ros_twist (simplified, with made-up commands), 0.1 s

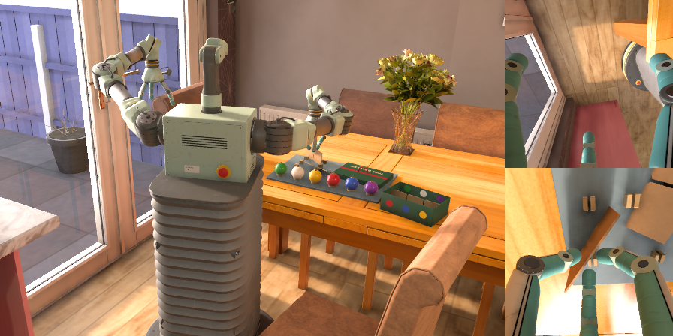R 614 -302 852, 0 -1 -100, -63 78 0, 22, tips 0 -19 146, 16 9 146, -16 10 146. L 521 393 1042, 0 0 -100, 0 -100 0, 142, tips 0 82 147, 71 -41 147, -71 -41 147. Base. Camera -1516 -424 1619, 91 17 -38, 19 -98 1

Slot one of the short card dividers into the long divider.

right_twist: {linear: {x: 0.000, y: 0.000, z: 0.000}, angular: {x: 0.00, y: 0.00, z: 0.00}}
right_gripper: {position: 0.022}
right_thumb: {thumb_x: 0.000, thumb_y: 0.000, thumb_z: 0.000}
right_index: {index_x: 0.000, index_y: 0.000, index_z: 0.000}
right_middle: {middle_x: 0.000, middle_y: 0.000, middle_z: 0.000}
left_twist: {linear: {x: 0.000, y: 0.000, z: 0.000}, angular: {x: 0.00, y: 0.00, z: 0.00}}
left_gripper: {position: 0.142}
left_thumb: {thumb_x: 0.000, thumb_y: 0.000, thumb_z: 0.000}
left_index: {index_x: 0.000, index_y: 0.000, index_z: 0.000}
left_middle: {middle_x: 0.000, middle_y: 0.000, middle_z: 0.000}
cmd_vel: {linear: {x: 0.000, y: 0.000}, angular: {z: 0.00}}
